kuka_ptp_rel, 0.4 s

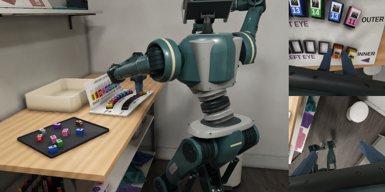R joints -21 137 33 98 -47 88 -150, 416 -296 1136, 0 0 -100, 0 -100 0, 110. L joints 70 18 -69 74 67 -98 79, 540 88 864, 0 0 -100, 47 -88 0, 25. Torso joints 355. Base. Camera -886 775 1314, 85 -43 -29, -46 -89 -4

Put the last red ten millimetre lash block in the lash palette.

R: PTP_REL {A1 0.03, A2 0.09, A3 0.06, A4 -0.11, A5 0.08, A6 0.12, A7 -0.01}
L: PTP_REL {A1 1.79, A2 7.26, A3 1.41, A4 8.95, A5 4.35, A6 -4.01, A7 1.73}
L: GRIP(31.4)
SET_torso({t1 -0.9})
